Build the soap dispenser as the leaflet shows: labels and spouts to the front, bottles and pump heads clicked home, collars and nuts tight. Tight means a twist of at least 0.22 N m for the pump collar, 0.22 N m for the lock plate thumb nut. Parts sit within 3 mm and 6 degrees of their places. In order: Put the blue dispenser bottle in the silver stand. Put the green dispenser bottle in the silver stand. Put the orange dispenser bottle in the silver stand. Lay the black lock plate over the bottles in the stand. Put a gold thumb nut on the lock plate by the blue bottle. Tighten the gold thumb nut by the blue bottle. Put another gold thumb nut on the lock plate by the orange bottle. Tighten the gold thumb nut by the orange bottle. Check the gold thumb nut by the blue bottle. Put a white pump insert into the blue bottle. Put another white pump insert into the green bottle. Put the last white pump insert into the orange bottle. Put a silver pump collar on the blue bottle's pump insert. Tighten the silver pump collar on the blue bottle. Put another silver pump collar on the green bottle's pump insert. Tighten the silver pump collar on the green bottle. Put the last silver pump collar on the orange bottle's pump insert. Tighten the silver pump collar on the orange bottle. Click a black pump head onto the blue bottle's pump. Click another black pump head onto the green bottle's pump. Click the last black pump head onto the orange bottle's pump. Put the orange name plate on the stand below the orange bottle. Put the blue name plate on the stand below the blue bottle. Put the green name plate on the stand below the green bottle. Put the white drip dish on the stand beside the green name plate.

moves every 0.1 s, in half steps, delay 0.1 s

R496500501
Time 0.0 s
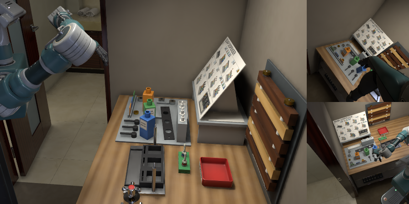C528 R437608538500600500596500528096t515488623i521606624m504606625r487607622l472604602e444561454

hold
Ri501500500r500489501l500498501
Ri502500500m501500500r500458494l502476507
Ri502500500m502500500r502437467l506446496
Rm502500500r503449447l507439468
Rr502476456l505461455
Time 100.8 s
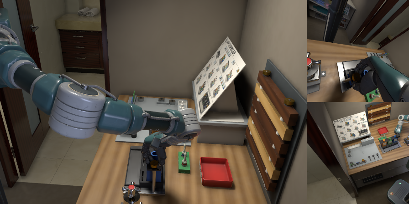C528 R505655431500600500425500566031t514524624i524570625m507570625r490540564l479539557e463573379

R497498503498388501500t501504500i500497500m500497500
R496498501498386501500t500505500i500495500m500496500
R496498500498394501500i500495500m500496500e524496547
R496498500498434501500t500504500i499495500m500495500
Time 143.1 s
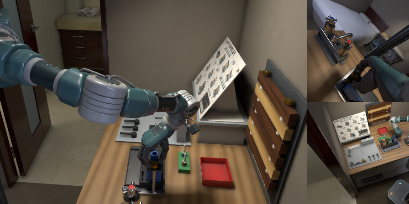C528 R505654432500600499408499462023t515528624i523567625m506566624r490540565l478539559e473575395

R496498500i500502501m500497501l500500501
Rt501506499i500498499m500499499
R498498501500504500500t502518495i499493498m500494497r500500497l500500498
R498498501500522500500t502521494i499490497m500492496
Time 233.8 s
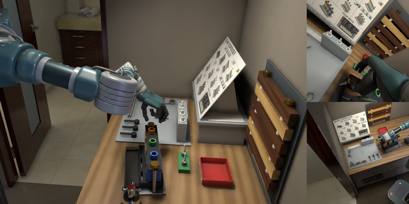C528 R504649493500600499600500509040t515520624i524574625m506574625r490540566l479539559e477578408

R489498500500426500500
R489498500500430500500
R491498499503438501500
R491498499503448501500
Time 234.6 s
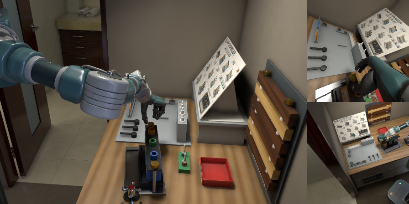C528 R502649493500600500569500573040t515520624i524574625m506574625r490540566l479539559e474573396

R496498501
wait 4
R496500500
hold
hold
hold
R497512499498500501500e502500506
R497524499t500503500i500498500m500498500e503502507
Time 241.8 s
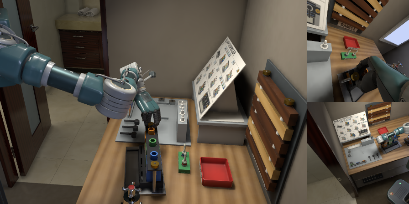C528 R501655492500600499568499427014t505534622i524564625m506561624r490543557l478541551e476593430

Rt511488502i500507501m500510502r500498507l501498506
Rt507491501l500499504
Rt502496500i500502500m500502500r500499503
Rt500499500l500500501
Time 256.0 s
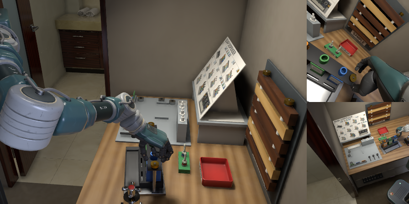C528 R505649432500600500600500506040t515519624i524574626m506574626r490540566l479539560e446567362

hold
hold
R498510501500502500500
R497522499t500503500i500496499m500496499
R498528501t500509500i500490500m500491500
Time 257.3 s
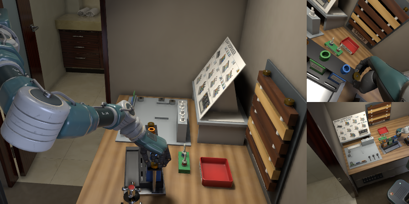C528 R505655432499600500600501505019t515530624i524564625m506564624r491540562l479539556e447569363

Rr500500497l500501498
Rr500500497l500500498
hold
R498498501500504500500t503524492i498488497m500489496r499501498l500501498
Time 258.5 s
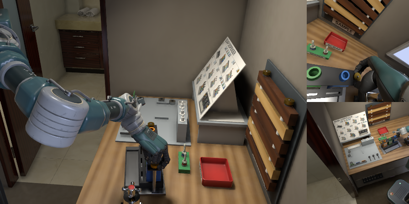C528 R506655433499600500593501464018t512531623i524561624m507565625r490542556l478542551e455572369

R497498497498524501500
R497498497498546501500t509527490r500501500
R495498498498556501500
R494498496500554500500t510525490i499492497e527508532
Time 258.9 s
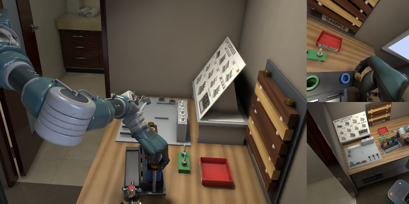C528 R506655433499600500584501446018t511531623i523560624m507566625r490542556l478542551e458574373

R494498496498536501500t511524491i499494497m498484493
Rt512523492i499494498m498484494
Rt513523492i498495498m498482493
R494498496500502500500t513524492i498494498
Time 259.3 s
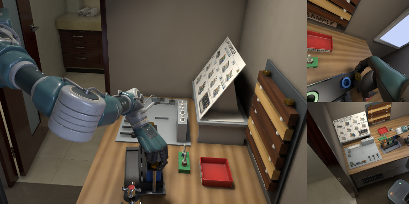C528 R506655433500600500572500430018t511531623i525561624m507567626r490543556l478542551e462575377

Rt509518494i498494498m499487495
Rt503506499i499498500m500496499
Rt499500500i500501500m500501500
Rt500499500m500502500
Rt500499500i500502500m500502500
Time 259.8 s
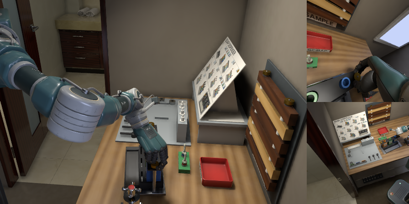C528 R506655433500600500571500430021t510529624i525562625m507568626r490543556l478542551e462575377

Rt501498500i500502500m500503500
Rt501494500i499505500m500505500r500499501l500499501
Rt503493500i499507500m500503500r500498504l500499504
Rt503495500i499506500l500499503
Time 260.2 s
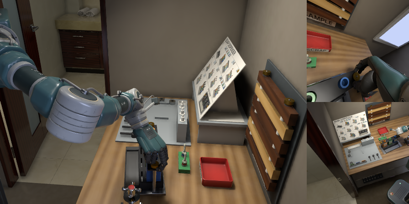C528 R505655432500600500571500429029t512525624i525567625m507572626r490542557l478541552e461575377

Rt502499500m500499499r500499507l501499506
Rt501500500
Rr500500504
Rt501500500r500500502l500500502
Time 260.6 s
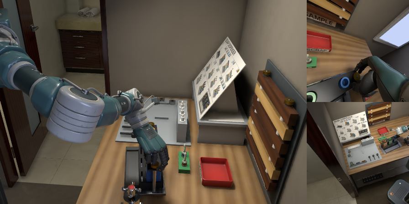C528 R506655432499600500571500430034t514522624i524571625m507571625r490540564l479540558e462575377

hold
Rr500500501l500499501
hold
R496498501500492500500
R498500501500454500500
R497500499500412500500t500502500i500498500m500498500
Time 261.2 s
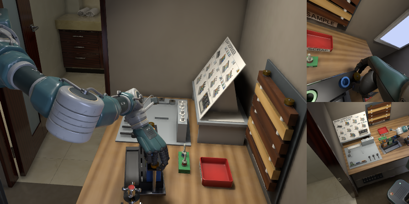C528 R506655433499600500576500434035t515522624i524571625m507571625r490540566l479539560e461575377

R495498498500392500500t500508500i500492500m500492500
R493498498499396498500t500502500i499499500m500499500
R496498500501434497500t501512498i499495499m500495499r500500498l500501498
R496498501502474499500t502522493i498490497m499491496r500500497l501500497
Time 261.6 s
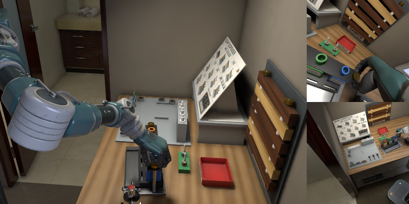C528 R505655432499600499600501500026t515526624i524567625m507567625r490540566l479539560e450570365

Rt503528490i498485496m499486495l501500497
R499498503r500500497l501501497
Rt504526490r500500497l501500497
R499498503500504500500i499487496l500500498
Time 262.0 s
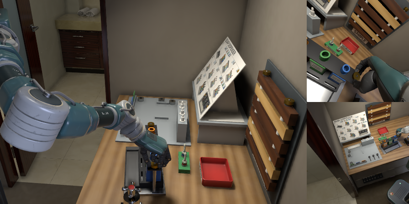C528 R505655432499600500600501506019t514531623i523565625m506564624r491540561l479540555e447569363

R499498503500524500500r499500497l500500498
R499498503500548500500l500500498
R500498504499558498500e535512530
R499498503499560498500t507526490r500501498l500501498
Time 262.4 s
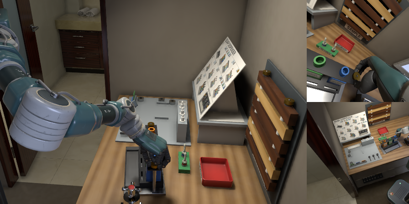C528 R505655432499600500597501478018t510531623i524563625m506565624r490540559l479539553e452571367

R498498501500560500500
R498498501500558500500t513526490i498490497m499487495
R497498499498538501500t515526490m499485494r500501499l500501499
hold
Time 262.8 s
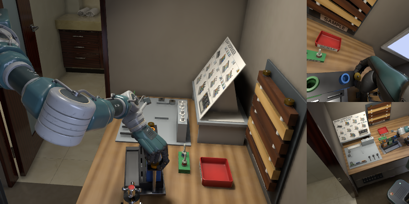C528 R506655433500600500584500446017t510532623i524561624m506567625r490541557l478541552e458574373

hold
Rt512526490i498493497r500501499
R497500497500506500500
R497500497500530500500
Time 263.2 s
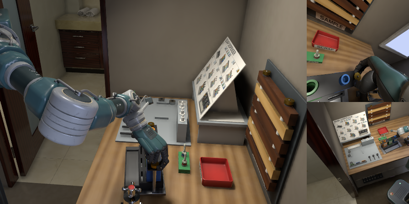C528 R506655433500600500582500443018t512531623i524561624m506567625r490542556l478541551e459574374

R497498497498550501500e525510531
R497498497498538501500
Rt512526490i497490497r499501500
hold
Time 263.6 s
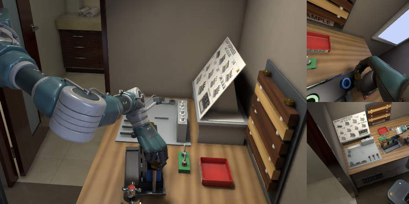C528 R506655433499600500567500426017t511532623i525562624m506567625r490542556l478541551e462576378

Rt514526490
Rt511520493i498493497m500488495
Rt504507498i499498499m500496498
R497498497500504500500t500499500i500501500m500501500
Rt500499500i500502500
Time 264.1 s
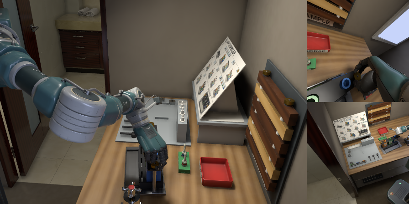C528 R506655433500600500567500426019t511531623i525562624m506567625r489543556l478541551e462576378

Rt501499500i500502500m500502500
Rt501499500i499502500m500503500
Rt501494500i499505500m500506500r500499501l500499501
Rt503492500i499508500r500500503l501498503
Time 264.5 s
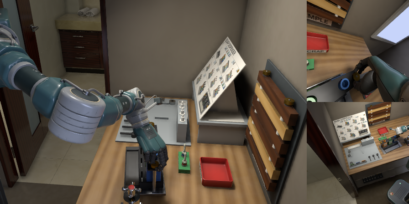C528 R505655432499600500566500425025t511528623i525565625m506570625r489543556l478541551e462576378

Ri499506501m500502501r500499504l501498505
Rt503497501m500499500r501497505
Rt501500501m500499500r500498506
Rl500500502
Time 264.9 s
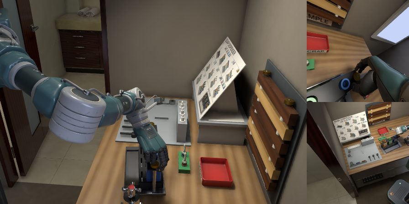C528 R506655432499600500566500425037t514520624i524572625m506572625r490540561l479539556e462576378

Rr500501503
Rt501500500r500500502l500500502
hold
Rl501500502
R496496501t500503500i500497500m500497500
R496480501t500505499m500498499
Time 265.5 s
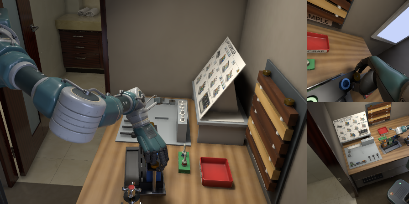C528 R506655432499600500566500425036t515521624i524572625m506572625r490540566l479539559e462576378

R499460503t501514497i499493498m500494498r500500498l500500499
R504450516500498500500t500504500i500498500m500498500r500501500l500500501
R509452535500496500500t501509498i499495499m500495499r500500498l500500499e519484521
R524462568500494500500t499494501i500503501m500502501r500500501l500500501e534496545
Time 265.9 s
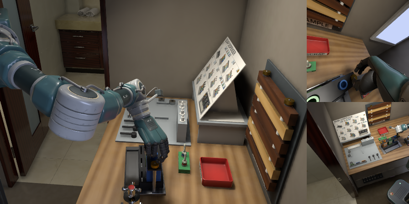C528 R506647434499600500567500425022t516530623i524567625m506568624r490540565l479539559e462574378

R535472594498492501500t499494501m500502501e546506570
R539482609498490501500e550506588
R541484615499490498500e547506596
R542488617501490497500e540506600
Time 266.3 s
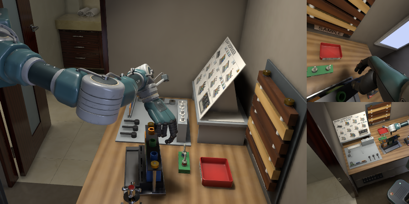C528 R515641455499600499571500430029t515525624i523569625m506569625r490540566l478539560e472574392

R542492617502488499500
R542498617500488500500
R542504617499488498500
R542508617501490497500
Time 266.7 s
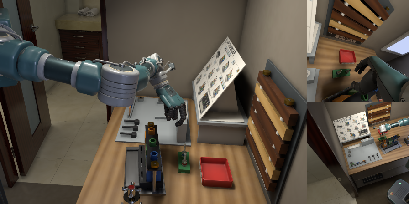C528 R525641480499600499577500436030t515525624i523569625m506569625r490540566l478539560e479576415

R541512615502490499500e501504615
R539516607501490497500
R535520594501490497500
R522528564
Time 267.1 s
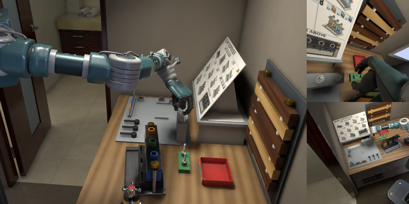C528 R534644504499600499581500442030t515525624i523569625m506569625r490540566l478539560e480577441

R511532534499496498500
R504522511
hold
hold
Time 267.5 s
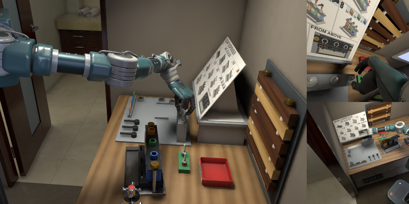C528 R537649511500600499583500444030t515525624i523569625m506569625r490540566l478539560e477581453

hold
R490488495
R481478490502500499500
R475482484
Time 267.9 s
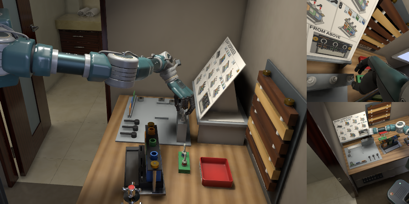C528 R536647510500600499583499444030t515525624i523569625m506569625r490540566l478539560e477580452

R471496479
R475510486
R482518492
R490514497
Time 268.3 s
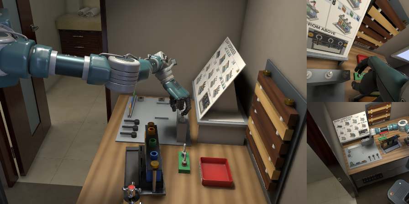C528 R531648507500600500583500444030t515525624i523569625m506569625r490540566l478539560e479580445

R496504500
hold
hold
R502486506
R509476512
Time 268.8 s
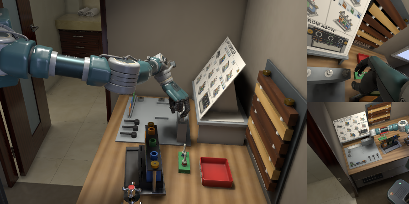C528 R531649506500600500583500444030t515525624i523569625m506569625r490540566l478539560e479581444

R517482517
R520496520
R517510517
R511520511e492504529
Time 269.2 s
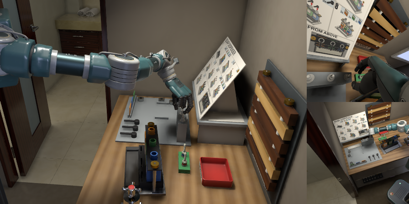C528 R535646510500600500583500444030t515525624i523569625m506569625r490540566l478539560e478580449

R502514506
R499502503
hold
hold
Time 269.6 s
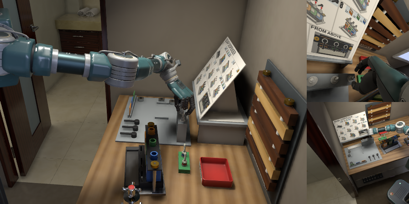C528 R536649511500600500583500444030t515525624i523569625m506569625r490540566l478539560e477580452

hold
R498518501
R497536499t500503500i500497500m500497500
R497540499t500506500i500495500m500495500
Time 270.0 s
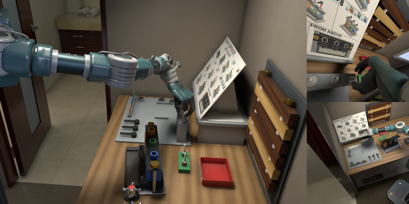C528 R537653511500600500583500444029t515525624i523569625m506569625r490540566l478539560e476583453

R496532501i500495500m500495500
R496518501t500505500i500495500m500495500
R496504501t500504500i500495500m500495500
Rt500504500i500495500m500495500
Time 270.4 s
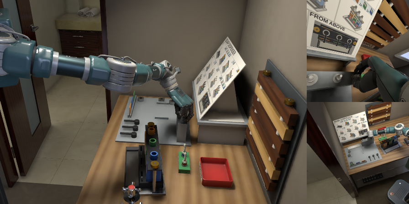C528 R537658511500600500583500444017t515531624i523563626m506563625r490540566l478539560e475585455

Rt500504500i500495500m500495500
Rt500504500i500494500m500495500
Rt500504500i500494500m500495500
Rt500501500i500497500m500499500
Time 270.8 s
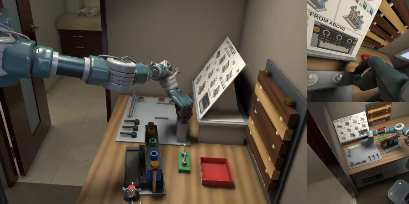C528 R537658511500600500583500444008t515534625i524557626m506557626r490540566l478539560e475585455

Rt501507497i499498498m500498498r500500499l501500499
Rt501513496i499496498m500495497r500500497l501500497
Rt502516494i499494497m500493496
R496496500t501514495i499493497r500500497l501500497
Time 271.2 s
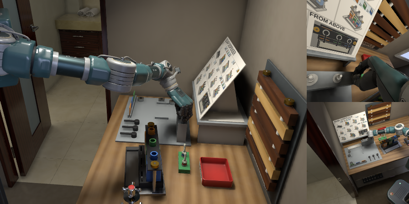C528 R537658511500600500583500444006t515536624i524557626m506557625r490540564l479539558e475585455

R496478500i498492497r500500497l501500497
R498456501t501513496m499493497
R498434501r500500497l500500498
R496418500r500500497l500500498
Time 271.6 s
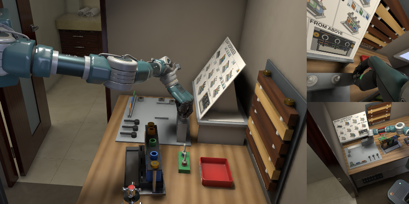C528 R537650511500600500583500444005t515536624i524556625m506557625r490540560l479539554e477581452

R496410500e514452491
R495410498498498501500
R494422483r500501498l500501499
R488438464
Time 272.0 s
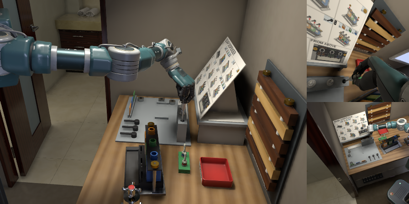C528 R536633510500600499583499445005t515536624i524556625m506557625r490540558l479539553e479574449

R479456427
R472466397500498500500r499501499l500501499e511482387
R467472380e501482373
R466478376501496502500e490486371
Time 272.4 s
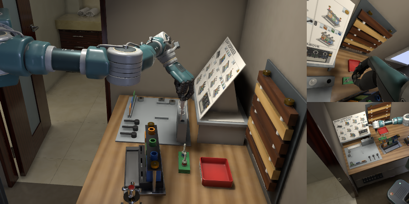C528 R532623489501600499584499445005t515536624i524556625m506557625r490541557l478541551e481567424

R466484376r500502499l500501499e479490371
R465490374498498501500e468494375
R465494374498498501500e458494377
R466498376500496500500e446492381
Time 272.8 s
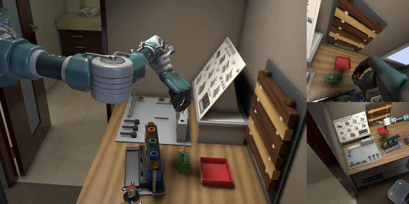C528 R526621465500600499585499447005t515536624i524556625m506557625r490543556l478542551e477566403

R467504378
R469504384500498500500
R472512408499498503500
R481508439
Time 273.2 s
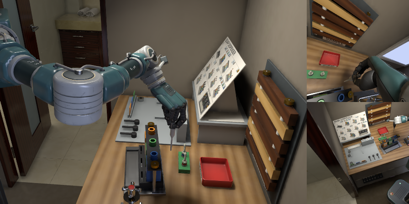C528 R519622439500600500586500449005t515536624i524556625m506557625r490543556l478542551e464565378

R491504471
hold
hold
R496498501
